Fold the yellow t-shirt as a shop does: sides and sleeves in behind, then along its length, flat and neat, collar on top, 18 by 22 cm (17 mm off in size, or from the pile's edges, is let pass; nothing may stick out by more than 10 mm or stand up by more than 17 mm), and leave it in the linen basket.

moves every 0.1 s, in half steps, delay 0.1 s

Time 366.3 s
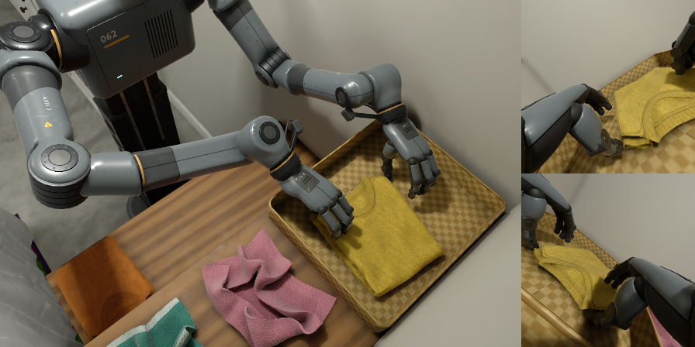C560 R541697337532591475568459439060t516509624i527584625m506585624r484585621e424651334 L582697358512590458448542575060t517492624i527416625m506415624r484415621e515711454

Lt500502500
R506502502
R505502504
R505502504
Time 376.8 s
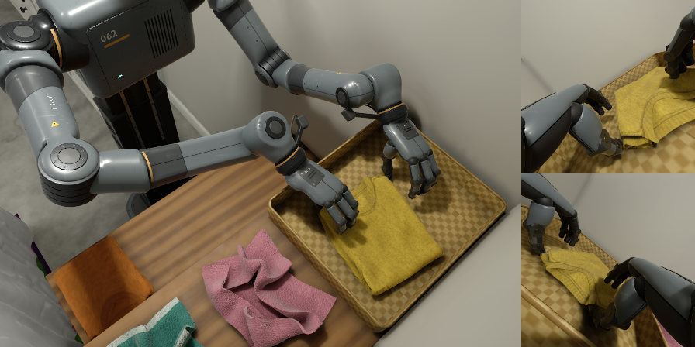C560 R544696340532591475568459439060t517508623i527584625m506585624r484585621e426652336 L582697358512590458448542575060t517492623i527416625m506415624r484415621e515711454

Lt500503501
R501500498t500501500
hold
Lt500504500
hold
hold
hold
Lt499504499
R502500501
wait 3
R503498500
hold
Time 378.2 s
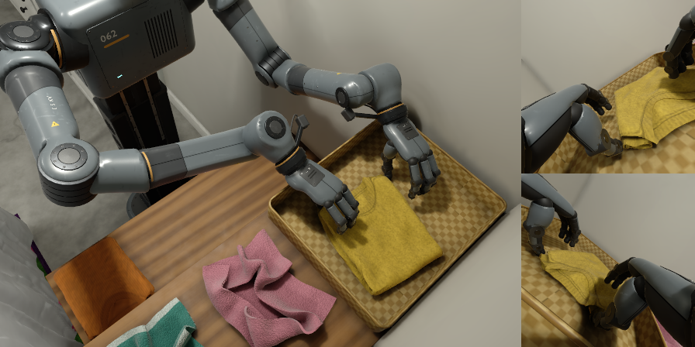C560 R544696340532591475568459439060t517509623i527584625m506585624r484585621e427652336 L582697358512590458448542575060t516492624i527416625m506415624r484415621e515711454

R500498500 Lt500503499
R500496500
Lt500503500
R500496500
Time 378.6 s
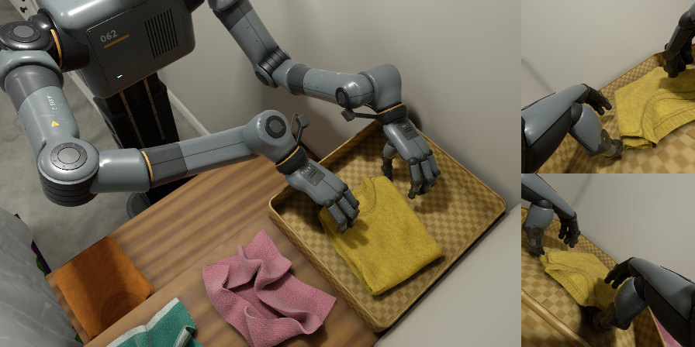C560 R544696340532591475568459439060t517509623i527584625m506585624r484585621e427652336 L582697358512590458448542575061t517492623i527416625m506415624r484415621e515711454

R500494500
R500490500502500501500
R499488502
R496484502502500501500e497482498
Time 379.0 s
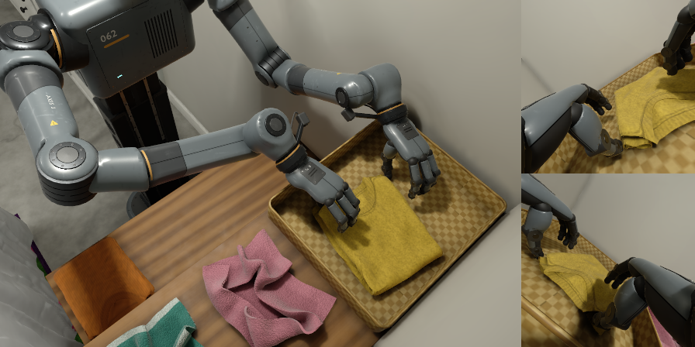C560 R544694340532592476568460438060t517509623i527584625m506585624r484585621e426650336 L582697358512590458448542575060t517492623i527416625m506415624r484415621e515711454

R494482501502500501500
R494482495503500502500 Lt500502500
R493484490505500504500
R490484483506498502500
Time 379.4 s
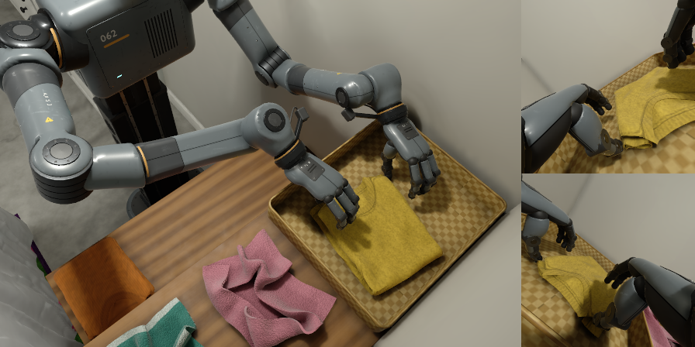C560 R542690340531592477568462438060t517509623i527584625m506585624r484585621e425647335 L582697358512590458448542575060t517492623i527416625m506415624r484415621e515711454

R486488478506498502500
R485492477506500502500
R488496479506500502500
R490500480506498502500
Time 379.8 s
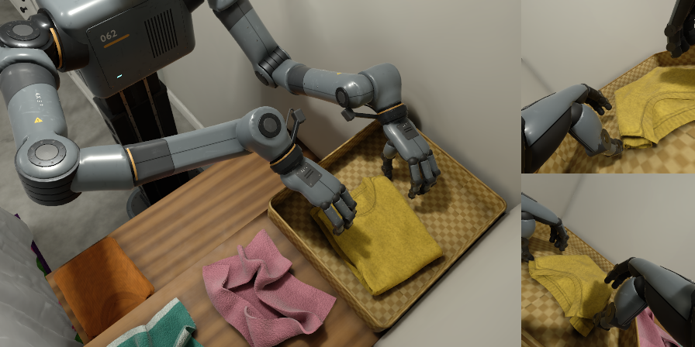C560 R540688336530594482569466437060t517509623i527584625m506585624r484585621e420646333 L582697358512590458448542575060t517492623i527416625m506415624r484415621e515711454

R490502480
R491500481502500501500
R493500485502500501500 Lt500503501
R494502488503500502500
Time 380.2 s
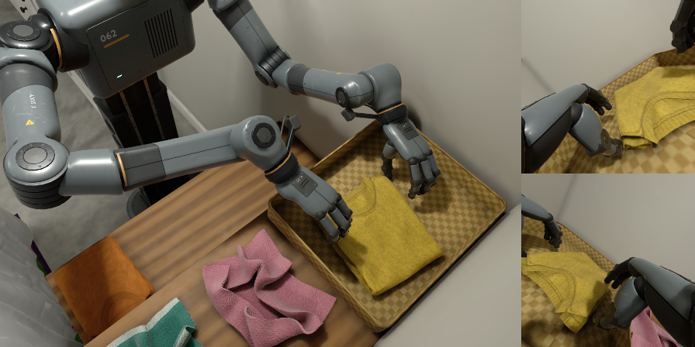C560 R537688332529594484570468436060t517509623i527584625m506585624r484585621e418646332 L582697358512590458448542575060t517492623i527416625m506415624r484415621e515711454

R495502489
hold
hold
hold
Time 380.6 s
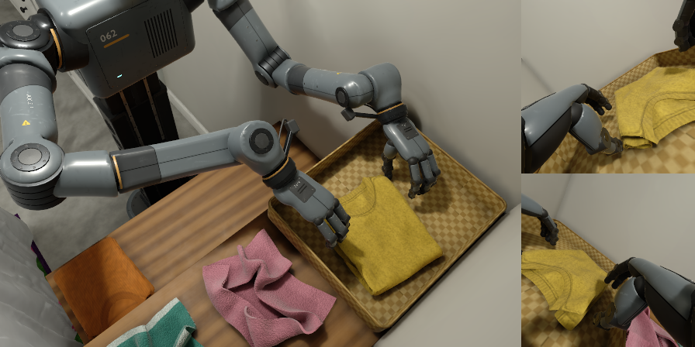C560 R536688330528595486570469436060t517509623i527584625m506585624r484585621e417646332 L582697358512590458448542575060t517491624i527416625m506415624r484415621e515711454

R505500496500496497500 L504506498t501503499
R507500493498494496500 L505506496
R508502489496492495500 L507504493498500499500
R512504487496488495500 L510502493
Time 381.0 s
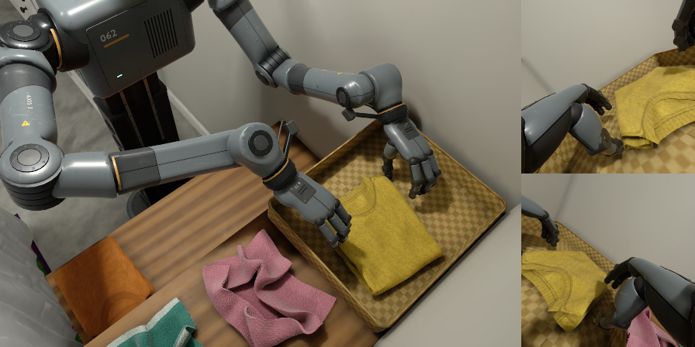C560 R537688330531594485572467439060t517509623i527584625m506585624r484585621e416647331 L583697358512590458448542575061t518493624i527416625m506415624r484415621e515710454

R514504483497486493500e489506495 L511502491497500498500t499500500
R514502483497484490500e488504496 L514502488
R513502485495482489500 L514502488497500498500t499499500
R513502485494482491500 L514502488497500498500t499499500
